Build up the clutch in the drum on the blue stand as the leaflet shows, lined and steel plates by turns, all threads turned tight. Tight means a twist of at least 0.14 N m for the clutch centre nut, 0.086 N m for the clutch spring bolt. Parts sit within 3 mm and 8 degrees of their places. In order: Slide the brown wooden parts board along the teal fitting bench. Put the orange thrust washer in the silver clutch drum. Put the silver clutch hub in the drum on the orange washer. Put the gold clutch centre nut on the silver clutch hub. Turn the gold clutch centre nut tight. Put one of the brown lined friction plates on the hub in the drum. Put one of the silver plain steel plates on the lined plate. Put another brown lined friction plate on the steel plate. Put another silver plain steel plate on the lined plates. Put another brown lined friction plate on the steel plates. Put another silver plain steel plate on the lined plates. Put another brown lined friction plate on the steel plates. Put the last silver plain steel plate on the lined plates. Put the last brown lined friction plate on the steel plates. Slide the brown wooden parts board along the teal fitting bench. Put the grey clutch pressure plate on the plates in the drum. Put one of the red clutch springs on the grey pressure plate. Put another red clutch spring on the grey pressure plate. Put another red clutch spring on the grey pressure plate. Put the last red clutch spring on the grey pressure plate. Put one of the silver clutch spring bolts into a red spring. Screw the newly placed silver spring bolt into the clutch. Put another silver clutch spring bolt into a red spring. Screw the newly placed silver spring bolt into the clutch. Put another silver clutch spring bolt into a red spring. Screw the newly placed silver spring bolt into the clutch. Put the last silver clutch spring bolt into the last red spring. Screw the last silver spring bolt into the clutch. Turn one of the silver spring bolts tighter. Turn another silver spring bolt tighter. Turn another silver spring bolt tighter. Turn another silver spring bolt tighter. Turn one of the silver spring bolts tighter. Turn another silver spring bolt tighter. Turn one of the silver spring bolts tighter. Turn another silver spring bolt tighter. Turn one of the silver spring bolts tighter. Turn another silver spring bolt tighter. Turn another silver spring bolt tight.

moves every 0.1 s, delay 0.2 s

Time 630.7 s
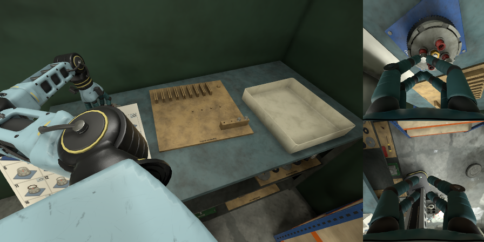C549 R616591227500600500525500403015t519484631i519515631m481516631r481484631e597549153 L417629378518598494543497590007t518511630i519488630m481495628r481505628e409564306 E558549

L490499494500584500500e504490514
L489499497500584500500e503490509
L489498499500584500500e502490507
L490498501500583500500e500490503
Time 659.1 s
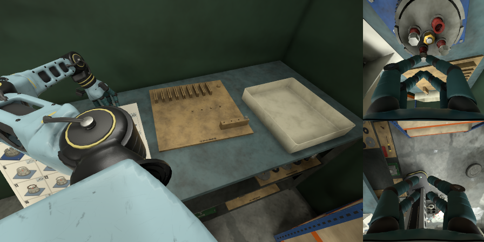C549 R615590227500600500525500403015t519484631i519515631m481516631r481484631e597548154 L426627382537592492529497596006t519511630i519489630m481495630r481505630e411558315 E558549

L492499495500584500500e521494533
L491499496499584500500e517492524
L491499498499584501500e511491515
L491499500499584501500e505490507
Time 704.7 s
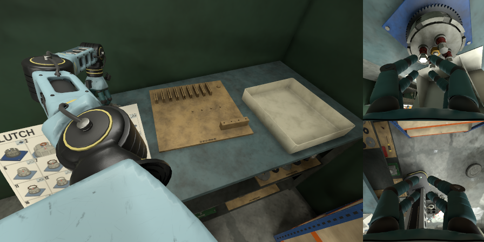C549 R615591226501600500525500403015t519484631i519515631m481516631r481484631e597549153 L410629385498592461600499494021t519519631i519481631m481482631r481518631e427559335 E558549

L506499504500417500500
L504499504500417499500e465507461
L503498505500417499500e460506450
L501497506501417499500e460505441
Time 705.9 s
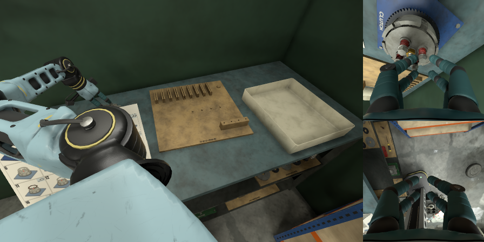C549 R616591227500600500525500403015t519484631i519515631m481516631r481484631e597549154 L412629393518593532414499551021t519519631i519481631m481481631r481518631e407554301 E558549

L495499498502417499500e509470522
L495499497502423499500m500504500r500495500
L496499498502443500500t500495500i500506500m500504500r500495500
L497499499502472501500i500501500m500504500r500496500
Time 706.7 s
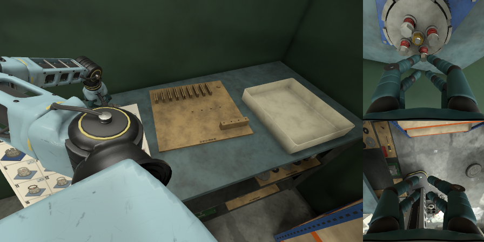C549 R615591227500600500525500403015t519484631i519515631m481516631r481484631e597549153 L408629392478592531418499443011t519514632i519486632m481488631r481511631e409543307 E558549

L506498499501581500500m500519489r500481489e493537481
L507498497502583499500t499483492i500527485m500518490e497543493
L507499496502584499500e503541509
L506499494502585499500e509534526
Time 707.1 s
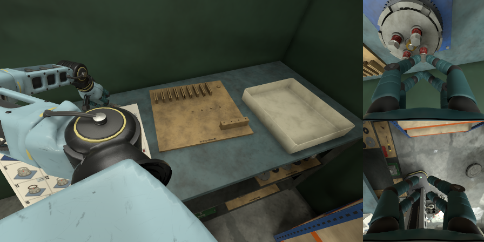C549 R616591227500600500525500403015t519484631i519515631m481516631r481484631e597549153 L411629393507593537402499520007t519511630i519488631m481494628r481505628e407552301 E558549

L505499493501585499500e516524539
L504498492501584499500e521515550
L503499492500584499500e529508557
L501499491500584499500
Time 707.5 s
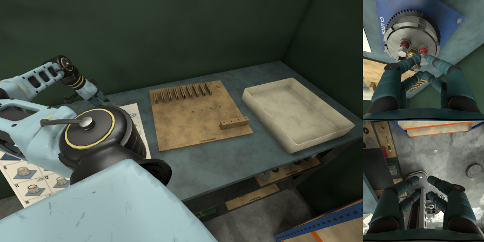C549 R616591227500600500525500403015t519484631i519515631m481516631r481484631e597549153 L413629391534592517454500589007t518511630i519488631m481494628r481505628e410561310 E558549

L499498491500584499500
L497498491500584499500
L496498492500584500500
L494498493500584500500
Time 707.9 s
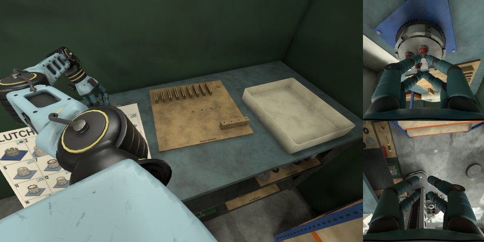C549 R616591227501600500525500403015t519484631i519515631m481516631r481484631e597548153 L414629388536592484540500591007t518512630i519489631m481494628r481505628e421561328 E558549

L493498495500584500500
L492498496499584500500e502493501
L492498498499584501500
L492498499500583501500
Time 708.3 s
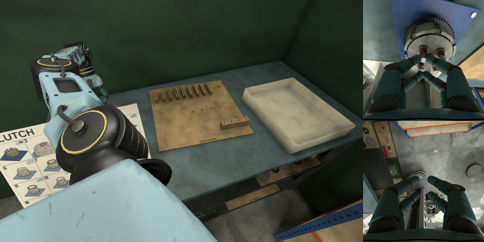C549 R616591226500600500525500403015t519484631i519515631m481516631r481484631e597548153 L411628386511592463597499526007t518512630i519489631m481494628r481505628e428558335 E558549

L492498501500584501500e476490477
L493498503500583500500e474491471
L495498504500582500500e474492470
L496498504500576500500t500488495i500520491m500513493r500487493e475489467
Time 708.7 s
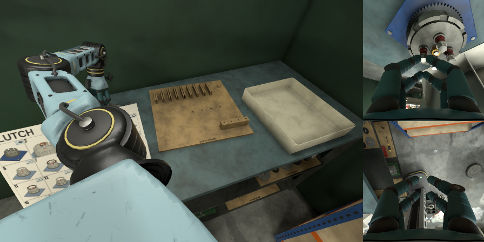C549 R615591226500600500525500403015t519484631i519515631m481516631r481484631e597548153 L408628386477592468581500442007t518511630i519489631m481494628r481505628e421556329 E558549

L497498503500556500500t500496499i500506498m500504498r500496498e482492475
L498498501500534500500t500501500i500499500m500499500r500501500
Lt500504500i500497500m500497500r500503500
Lt500505500i500496499m500495500r500505500
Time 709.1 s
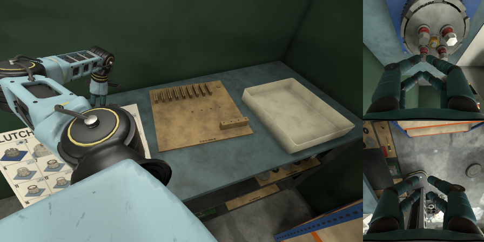C549 R615591226500600500525500403015t519484631i519515631m481516631r481484631e597549153 L407629389462592492520499402008t519512631i519487631m481493628r481505628e415554321 E558549

hold
Lt500502500
Lt500501500i500498500m500495501r500506501
L500499499t500501500m500495502r500507502
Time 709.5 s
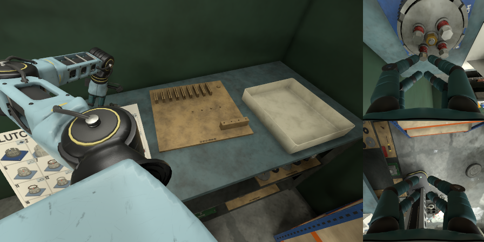C549 R616591227500600500525500403015t519484631i519515631m481516631r481484631e597549153 L407629389461592495511499401017t519517631i519484631m481489629r481510628e415554320 E558549

L500499499500495500500m500494502
L500500497500473500500r500505502
L501500494500449500500t500501500i500499500m500497501e517509524
L503500493500431500500e523510530
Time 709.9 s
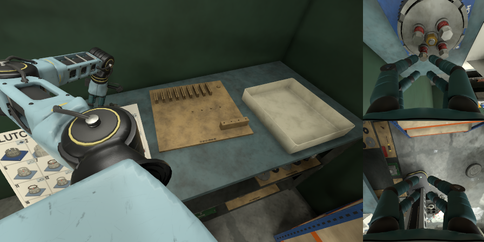C549 R616591227500600500525500403015t519484631i519515631m481516631r481484631e597549153 L407629389462592492518499402019t519518631i519482631m481483630r481516630e415554321 E558549

L505499494500422500500e526512530
L507499495500419501500
L507498495500417501500
L508498497500417501500
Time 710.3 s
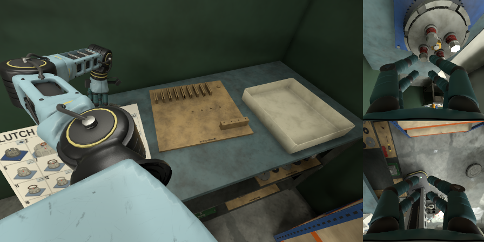C549 R615591227500600500525500403015t519484631i519515631m481516631r481484631e597549153 L408629387475592470575499434021t519518631i519482631m481482631r481518631e423557330 E558549

L508497499501417501500
L507497501501417501500e504510504
L506498503500417500500e491510488
L505499503500417499500e476509475
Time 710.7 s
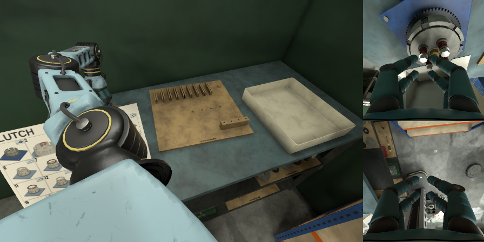C549 R615591226500600500525500403015t519484631i519515631m481516631r481484631e597548153 L411628386507592461599500516021t519518631i519481631m481482631r481518631e428559335 E558549

L505500504500417499500e465506461
L503498505500417499500e460503449
L501497506500417499500e461501442
L499496506501417499500e463498441
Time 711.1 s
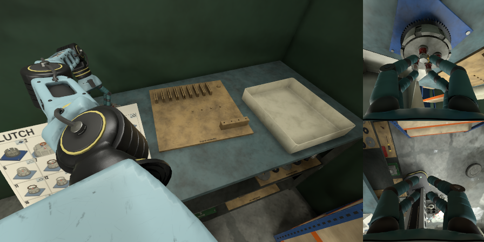C549 R615591226500600500525500403015t519484631i519515631m481516631r481484631e597548153 L414629388534592481550500587021t519518631i519481631m481482631r481518631e420561326 E558549

L498497507501416499500r500501500e469494441
L497496506501416499500e475487445
L496496505502416499500e481479455
L495496503502417499500e487468468
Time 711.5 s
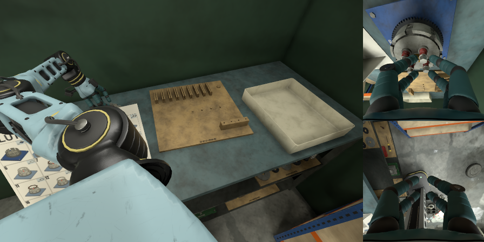C549 R616591227500600500525500403015t519484631i519515631m481516631r481484631e597549153 L414629391535593513464500593021t519518631i519481631m481482631r481518631e410560309 E558549

L495496502502417499500e495457485
L495497501502417499500e502452501
L495498500502417499500t500496500i500504500m500505500r500496500e508456516
L496499498502418499500e512466525
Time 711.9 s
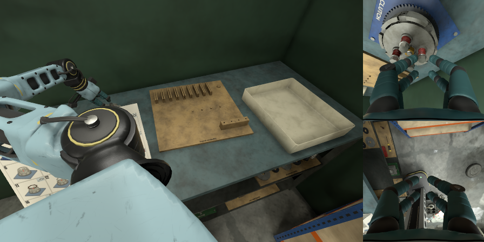C549 R616591227501600500525500403015t519484631i519515631m481516631r481484631e597549154 L411628393510593536405499530021t519518631i519481631m481482631r481518631e407548302 E558549

L495500497502423499500i500504500r500496500e513480529
L496499498502444500500t500496500i500505500m500505500r500496500e510491522
L497499499502472500500t500496500m500504500r500496500
L500499500501512500500i500505500r500496500
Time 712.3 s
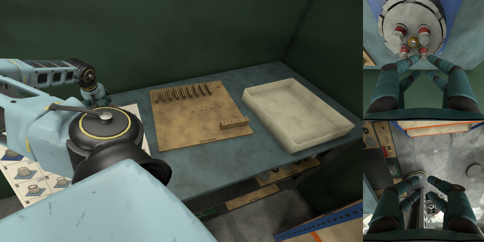C549 R615591227500600500525500403015t519484631i519515631m481516631r481484631e597549153 L409629392480593532414499449014t519515631i519485631m481486631r481515631e410540309 E558549

L503499500501545500500t500496498i500507497m500507497r500493497
L505499500501568500500t500487494i500520490m500519490r500481490e488515473
L506499500501578500500t500480489i500531481m500528482r500472482e487530472
L506499499501582500500t500482490i500529482m500523485r500477486e490542479
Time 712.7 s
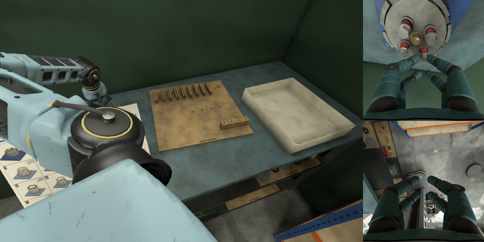C549 R616591227500600500525500403015t519484631i519515631m481516631r481484631e597548153 L409628393484592534409500458009t519513631i519487631m481492630r481509630e409541306 E558549

L507499497501583500500t500481491i500530482m500523486e496545491
L507498495501584499500i500531481m500523485r500477486e502545507
L506498494501584499500t500481490i500533479m500525483r500476484
L505499493501585498500i500532480m500524484
